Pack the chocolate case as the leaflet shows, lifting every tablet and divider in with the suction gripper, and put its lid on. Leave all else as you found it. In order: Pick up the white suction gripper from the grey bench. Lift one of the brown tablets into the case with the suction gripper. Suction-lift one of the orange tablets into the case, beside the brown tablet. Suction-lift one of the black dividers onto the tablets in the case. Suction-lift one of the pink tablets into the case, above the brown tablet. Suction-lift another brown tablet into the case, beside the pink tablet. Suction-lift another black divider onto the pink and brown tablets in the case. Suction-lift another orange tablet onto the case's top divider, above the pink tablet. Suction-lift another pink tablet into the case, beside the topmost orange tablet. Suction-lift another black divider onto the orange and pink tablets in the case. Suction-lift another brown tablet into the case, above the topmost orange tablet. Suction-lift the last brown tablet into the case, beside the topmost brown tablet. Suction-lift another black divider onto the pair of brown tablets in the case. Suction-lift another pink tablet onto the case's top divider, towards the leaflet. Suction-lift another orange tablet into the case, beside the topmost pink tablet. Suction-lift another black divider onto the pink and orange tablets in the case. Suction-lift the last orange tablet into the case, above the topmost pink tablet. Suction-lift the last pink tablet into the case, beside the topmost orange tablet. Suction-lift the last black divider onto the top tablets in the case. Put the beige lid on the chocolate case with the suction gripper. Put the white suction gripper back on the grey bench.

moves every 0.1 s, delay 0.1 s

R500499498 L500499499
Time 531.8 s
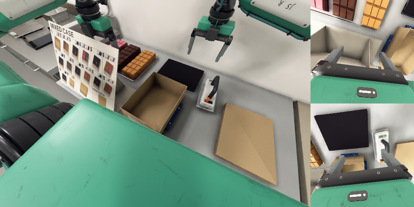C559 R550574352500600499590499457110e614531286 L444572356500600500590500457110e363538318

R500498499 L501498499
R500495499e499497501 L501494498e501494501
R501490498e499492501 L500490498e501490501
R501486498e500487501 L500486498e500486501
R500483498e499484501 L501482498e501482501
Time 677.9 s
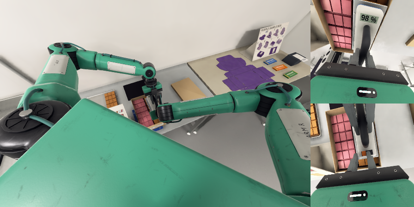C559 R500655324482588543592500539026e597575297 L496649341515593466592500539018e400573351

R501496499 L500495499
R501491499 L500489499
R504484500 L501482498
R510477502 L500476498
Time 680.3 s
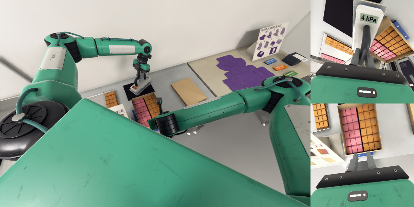C559 R499640305482588543592500539026e597570298 L465641387473592473570500429018e404565353

L476525538501528501500
L482532530501522501500
L488530520501515500500
L494520509501508500500
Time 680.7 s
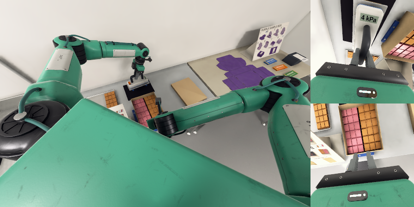C559 R498640305482588543592500539026e597570298 L456654401465592483542500409018e408569354

L498509502
hold
hold
hold
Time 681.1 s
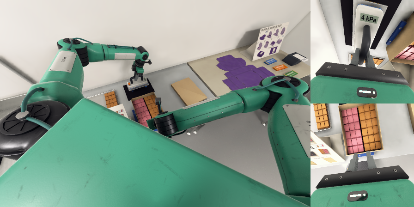C559 R498640305482588543592500539026e597570298 L455657402465592485540500408018e409571355

hold
L501502498
L501507498500499500500
L501513498e510506503
L501517499
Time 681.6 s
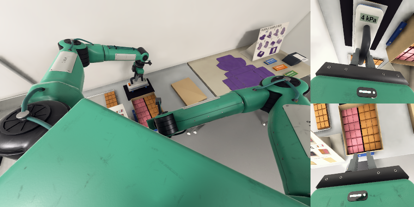C559 R498640305482588543592500539026e597570298 L455660402465592484541500409018e410572355

L501513499
L500505498
R500499498
L500499498
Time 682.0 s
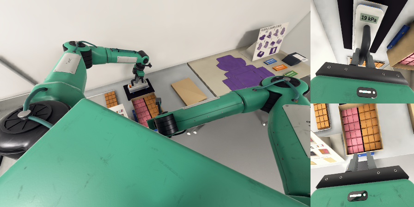C559 R498640306482588543592500539026e597570299 L455665403464592484541500409018e412574356

L500488498
L500475498
L501459498
L501452497e494480501
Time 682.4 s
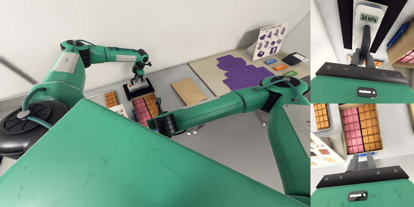C559 R498640305482588543592500539026e597570298 L455658402465592484541500409018e408570354

L504454494500497500500e496481501
L507462489500492500500e498487501
L514476479500485500500e499495500
L521487470500477500500
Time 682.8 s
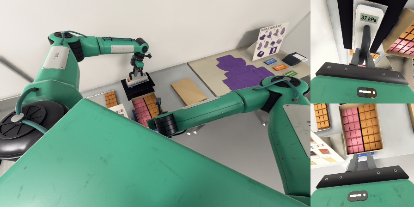C559 R498640305482588543592500539026e597570298 L457641399466592481549500413018e405563354

L525494462500471500500
L528496458500468500500
L526497455500467500500e496504498
L524497453500467500500e491501496
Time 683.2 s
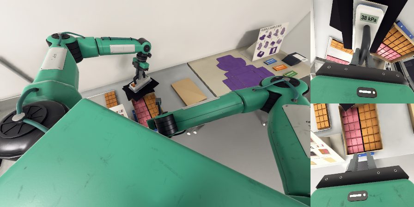C559 R498640305482588543592500539026e597570298 L468640383477592469581500442018e403566353

L520497452500467500500
L517497452500467500500
L514497451500466500500
L511498451500467500500
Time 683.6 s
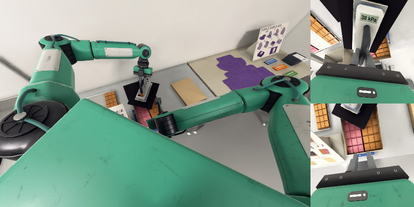C559 R498640305482588543592500539026e597570298 L477639363495593463599501488018e395566348

L508498453500469499500
L507498457500472499500e481498487
L505497469500480500500
L503497481500488500500
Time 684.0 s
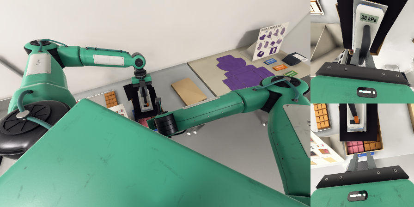C559 R498640306482588543592500539026e597570299 L480640344512593465595500532018e386566343

L502498491499494500500
L501498496
hold
hold
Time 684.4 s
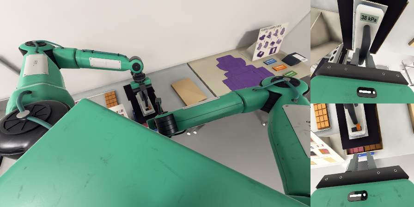C559 R498640306482588543592500539026e597570298 L481640341514593465592501539018e385567342

R503499499 L506499494501500502500
R505499500 L513500490502500504500
R507499501 L516501488502500505500
R507499502 L516501487501500505500
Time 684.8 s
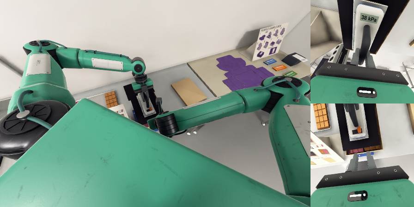C559 R500640306482588543592500539026e599569298 L484641339511594467592503539018e391568346

R502499504 L511501490
R496501508 L504500494
R490510518 L498503498500500498500
R487520527 L496508499499500496500
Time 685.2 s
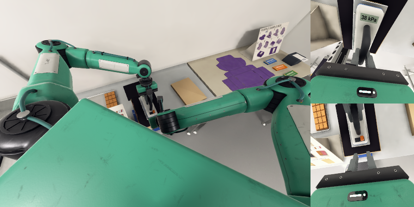C559 R499641310482588543592500539026e597570298 L488642336508594468592506539018e393569347

R489528527 L496512500498500495500
R491530522 L498514500499500496500
R494520511 L499509499500500498500
R495508502 L500502499
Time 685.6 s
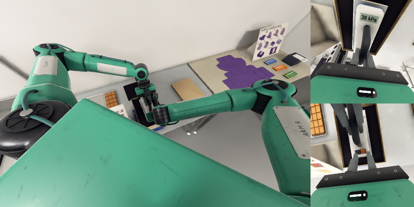C559 R494653321482588543592500539026e593576299 L486649336514593466592501539018e391572345

R491501495
R487499493
R490499494
R496499497
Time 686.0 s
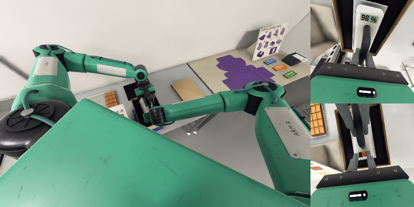C559 R490654320482588543592500539026e588578300 L486649336515593466592500539018e390572345

R500499498
hold
hold
hold
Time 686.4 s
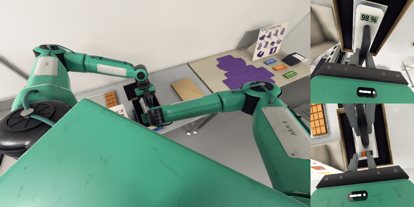C559 R489654320482588543592500539026e588578300 L486649336514593466592500539018e390572345

R501493499 L500493498
R502486499 L500486498
R507480501 L501478499
R513478503 L501476498
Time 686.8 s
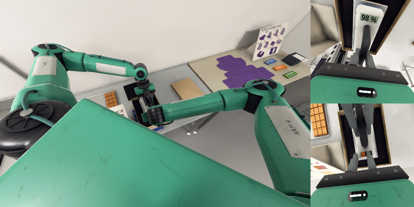C559 R491649320482588543592500539026e590574300 L486644336514593466592501539018e390570345

R515484504 L501482498
R513492503 L500492499e501495501
R508497500 L500497499
R505499495
